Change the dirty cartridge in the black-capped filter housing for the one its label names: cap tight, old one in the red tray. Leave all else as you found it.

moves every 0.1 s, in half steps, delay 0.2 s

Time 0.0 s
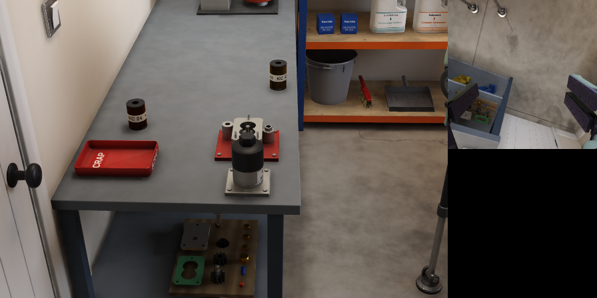C532 R628690555500600500531500405120e704668584

hold
B504500500
B513499500
B526498500
B539497500
B550496500
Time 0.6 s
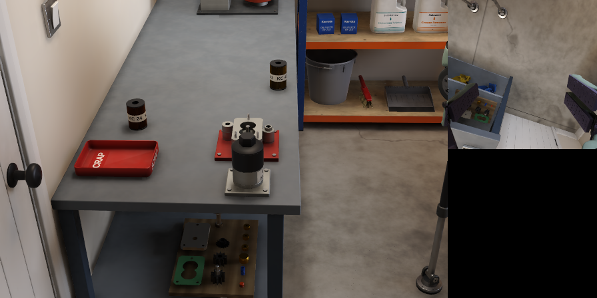C532 R625690554500600500531500405120e702668584

B557495500
B561495500
B563495500
B563495501
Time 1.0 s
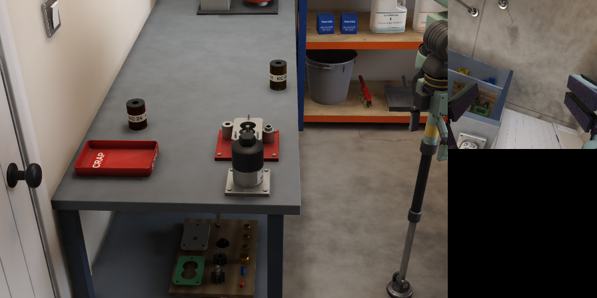C532 R603690549500600500531500405120e683668579

B557495501
B549496500
B539497500
B529498500
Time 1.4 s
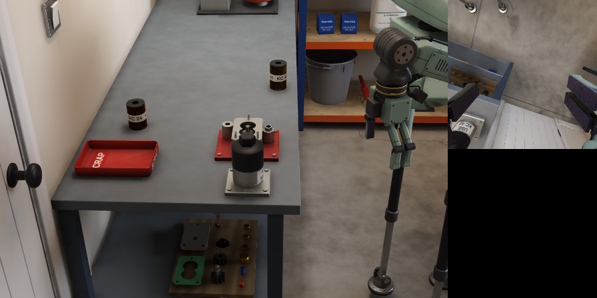C532 R578690543500600500531500405120e656668573

B515499500
hold
hold
hold
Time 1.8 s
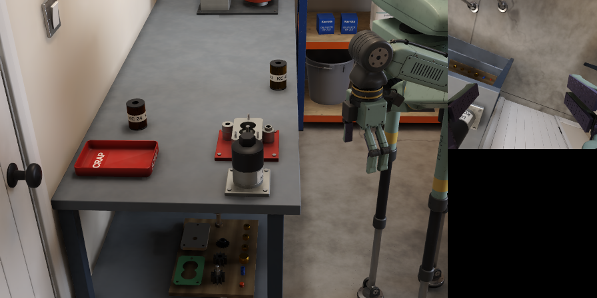C532 R567690541500600500531500405120e643668570

hold
hold
hold
R489498507500518500500e494490503
R475498514500536500500e484492495
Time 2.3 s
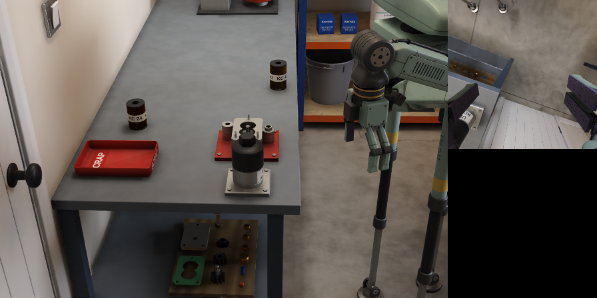C532 R568690541500600500531500405120e644668570

R460496520500556500500e473494488
R450494524500572500500e462498481
R444494529500580500500e458492484
R444494531500580500500e454498482
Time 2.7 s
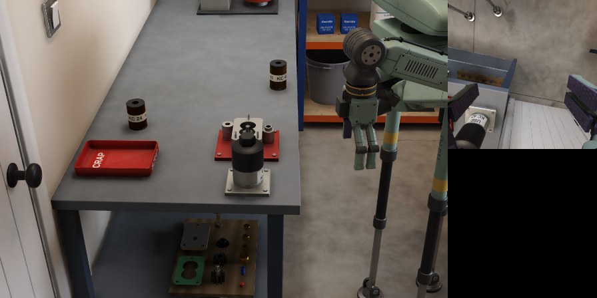C532 R563689543500600500506500400120e641667569

R442494531500582500500e452498482
R442496529500582500500e450502482
R444498529500582500500e453498486
R444498529500582502500e450502484
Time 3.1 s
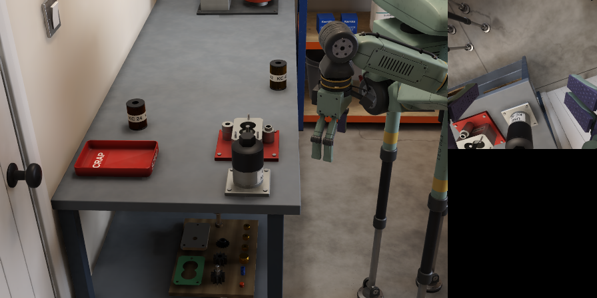C532 R551688550500600500448500414120e631666565

R442498529500582502500e449498488
R444500529500580500500e447498491
R442500529500582500500e447498493
R442498529500582500500e449492496
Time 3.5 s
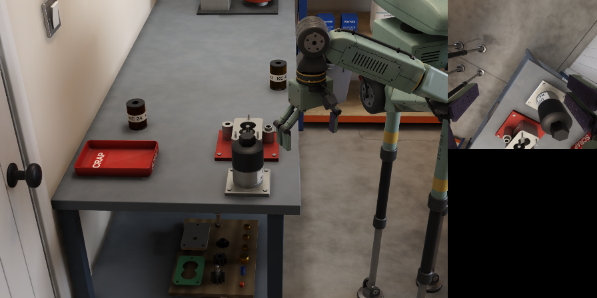C532 R540687555500600500411500454120e619666562

R444500529500582500500e445500495
R444502531500582502500e448498499
R444504529500580502500e452492504
R442502529500582502500e444500501
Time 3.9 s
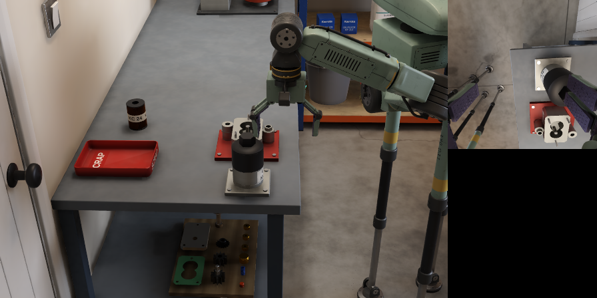C532 R526687563501600500402501521120e607665561

R442504529500582500500e438512497
R446508529500580500500e438520497
R448508527500576502500e442520499
R454506524500566502500e448516503
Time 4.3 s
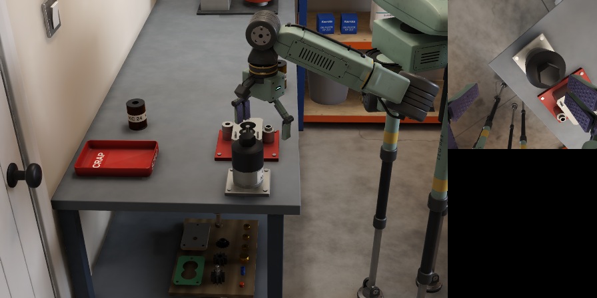C532 R514688569500600500432500574120e595666561

R466506519500552500500e460512503
R475504514500538500500e472508502
R486502505500520502500
hold
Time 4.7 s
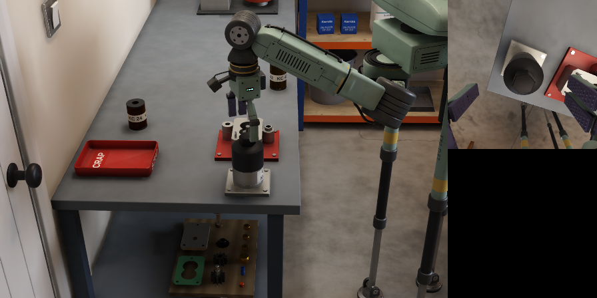C532 R504689574501600500476500597120e583669561

R500500500
hold
R502504500498502500478
R512522499498512500500e524494498
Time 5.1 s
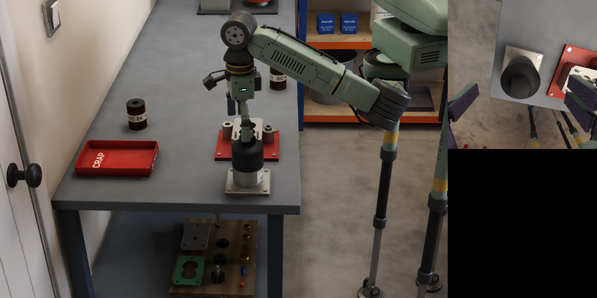C532 R502690575500600501485499599120e582670561

R520546496500520500500e537502491
R516564497500520500500e531522485
R506572499500514500500e517538483
R502560500e509532487
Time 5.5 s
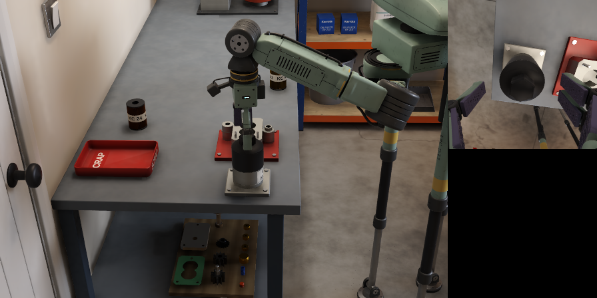C532 R505696575500600500495500600102e586670560

R500542500502504500500e505522492
R500520500e504512496
hold
hold
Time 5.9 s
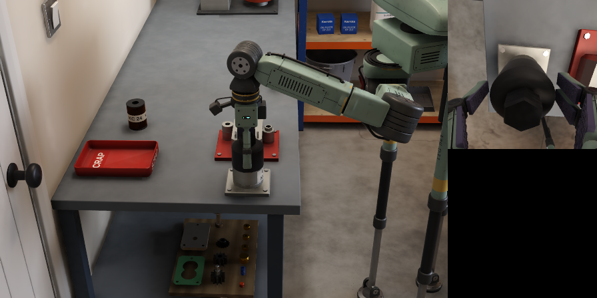C532 R505708575500600500500500600098e589676557

R500500500500500500466
R500500500
hold
hold
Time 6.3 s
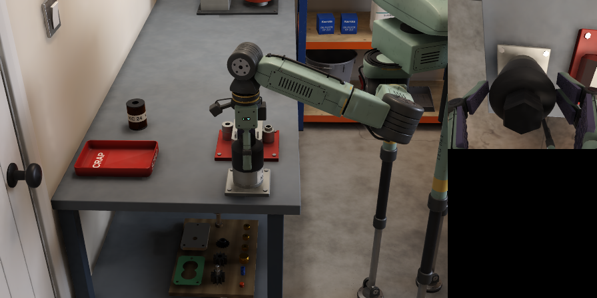C532 R505708575500600500501500600095e589677557

hold
hold
hold
hold
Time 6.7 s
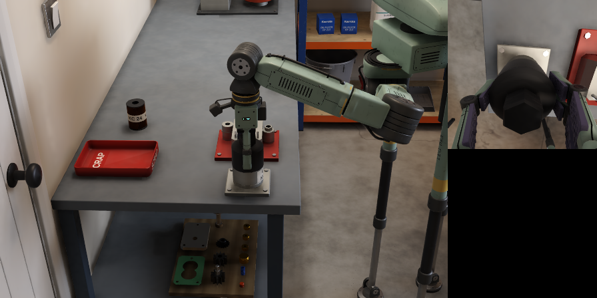C532 R505708575500600500501500600077e589677557

hold
hold
R500500500500488500500
R500500500500474500500
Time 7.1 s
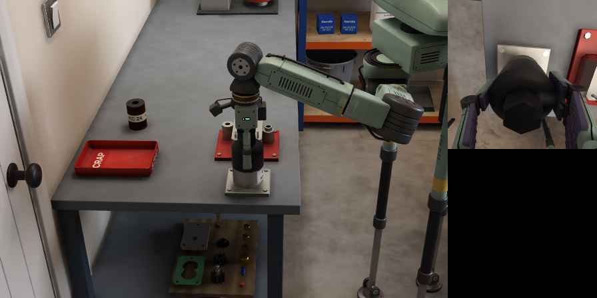C532 R505708575500600500501500600077e589677557

R500500500500454500500
R500500500500438500500e508478505
R500500500500416500500
R500498500500402500500e511468511
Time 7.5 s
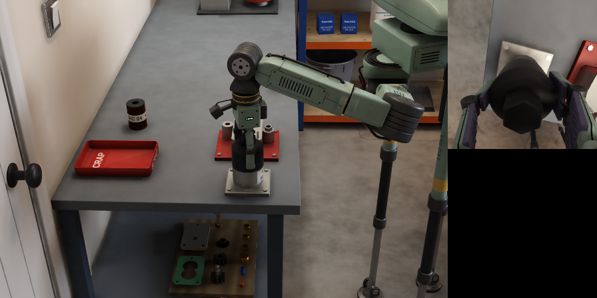C532 R505708575500600500477500597077e589676557

R500498500500396500500
R500498502500396500500e509464513
R500498502500394500500
R498498502500392500500
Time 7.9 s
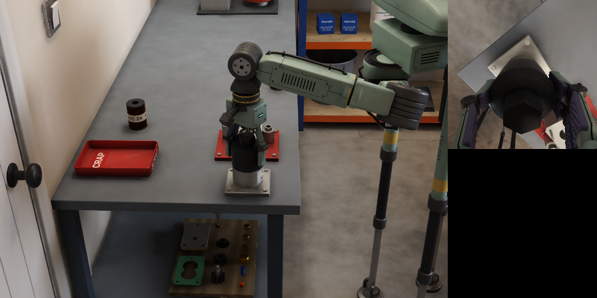C532 R505708574500600500418500558077e592670559

R498498502500394500500e501488506
R498498502500396500500e496502500
R496498502500396500500e496502500
R496498502500396500500e494502499
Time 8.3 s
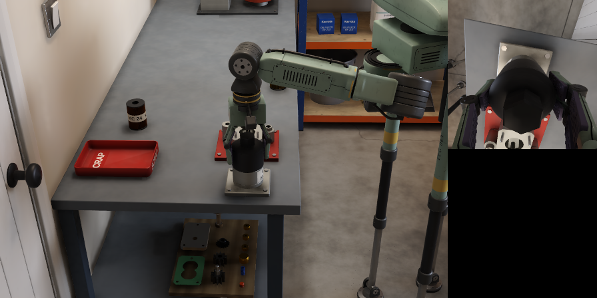C532 R506708574500600500402500481077e593665561

R496496502500394500500e496500500
R494496503500392500500
R494496503500394500500e496498502
R494496501500394502500
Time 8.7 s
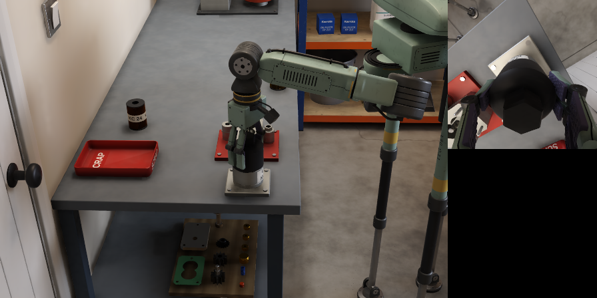C532 R506708574500600500444500417077e593665561

R494496501500394502500e496504498
R494496501500394502500
R494496499500396502500e496504498
R494496499500396502500e496504498
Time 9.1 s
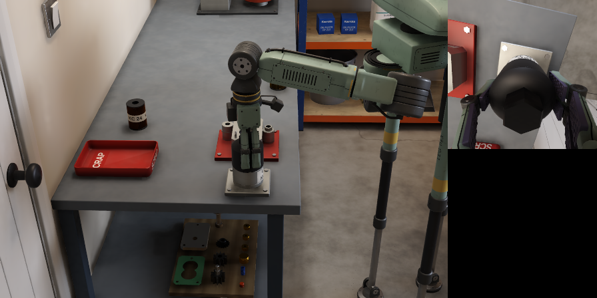C532 R506708575501600500521500402077e593664562

R494496499498394502500e496506496
R494496499498392502500
R496494496498392502500e498496502
R496494496498394502500
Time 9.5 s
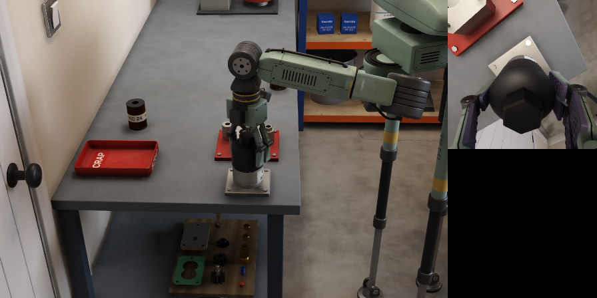C532 R506708575501600500584500445077e593665561

R496494496498394500500e498502500
R496494496498394500500
R498494496498392500500e496504498
R498494496498398500500
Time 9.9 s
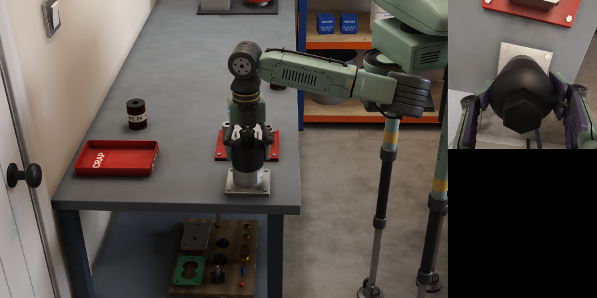C532 R506708575500600501599500511077e593664561

R498494496498414500500
R500494498498438500500
R500494498498466500500
hold
